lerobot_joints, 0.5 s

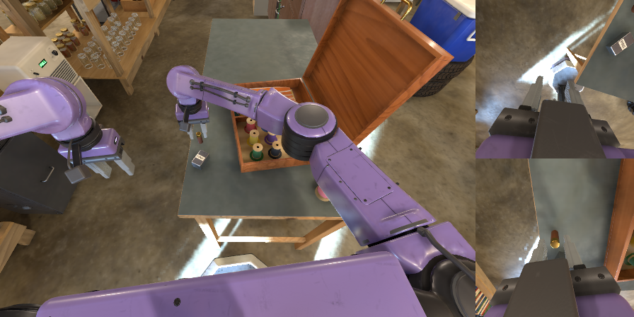R joints 89 -9 84 44 -55 -103 84, 576 75 52, 0 0 -100, 2 -100 0, 36. L joints 155 61 33 128 -38 -93 79, 389 255 162, 0 0 -100, 2 -100 0, 46. Torso joints 682. Base. Camera 119 -8 584, 53 -7 -84, -12 -99 0
{"right_j1.pos": 88.8, "right_j2.pos": -8.8, "right_j3.pos": 83.9, "right_j4.pos": 44.2, "right_j5.pos": -54.7, "right_j6.pos": -102.6, "right_j7.pos": 84.0, "right_grip.pos": 38, "left_j1.pos": 155.4, "left_j2.pos": 60.7, "left_j3.pos": 33.1, "left_j4.pos": 128.3, "left_j5.pos": -37.9, "left_j6.pos": -93.1, "left_j7.pos": 79.1, "left_grip.pos": 49, "t1.pos": 682.0, "forward.pos": 0.0, "left.pos": 0.0, "turn_left.pos": 0.0}

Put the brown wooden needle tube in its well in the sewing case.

{"right_j1.pos": 87.1, "right_j2.pos": -9.5, "right_j3.pos": 82.4, "right_j4.pos": 43.0, "right_j5.pos": -56.0, "right_j6.pos": -100.0, "right_j7.pos": 82.3, "right_grip.pos": 38, "left_j1.pos": 155.4, "left_j2.pos": 60.7, "left_j3.pos": 33.1, "left_j4.pos": 128.3, "left_j5.pos": -37.9, "left_j6.pos": -93.1, "left_j7.pos": 79.1, "left_grip.pos": 49, "t1.pos": 682.0, "forward.pos": 0.2, "left.pos": 0.0, "turn_left.pos": 0.0}
